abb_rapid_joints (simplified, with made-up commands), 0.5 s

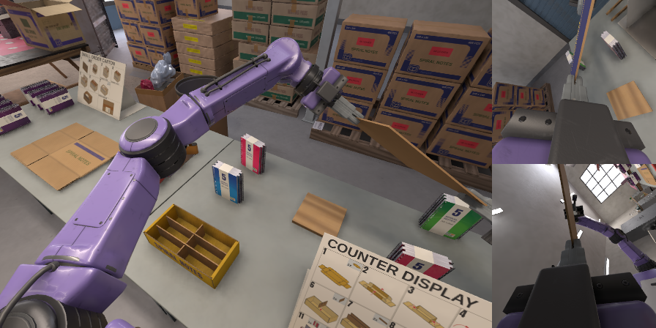R joints 88 69 77 90 47 -70 30, 572 -226 351, 28 92 27, -54 39 -75, 2. L joints 99 22 98 51 -17 -82 -96, 660 15 414, 8 -86 -50, -54 39 -75, 2. Torso joints 757. Base. Head 26 43. Camera 125 36 699, 66 32 -68, 44 -90 0
T_ROB_R: MoveAbsJ [87.7,68.9,77.3,89.8,47.3,-70.1,30.0], v10, fine, tool0;
T_ROB_R: g_MoveTo 2.1;
T_ROB_L: MoveAbsJ [98.8,22.0,97.9,50.8,-17.5,-81.9,-95.6], v10, fine, tool0;
T_ROB_L: g_MoveTo 1.9;
Set_torso [756.9];
Set_base [0.0,0.0,0.0];
Set_head [26.1,42.6];

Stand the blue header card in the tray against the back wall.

T_ROB_R: MoveAbsJ [87.8,68.9,77.3,89.8,47.2,-70.1,30.0], v10, fine, tool0;
T_ROB_R: g_MoveTo 0.0;
T_ROB_L: MoveAbsJ [98.8,21.9,97.9,50.7,-17.4,-81.9,-95.6], v10, fine, tool0;
T_ROB_L: g_MoveTo 60.0;
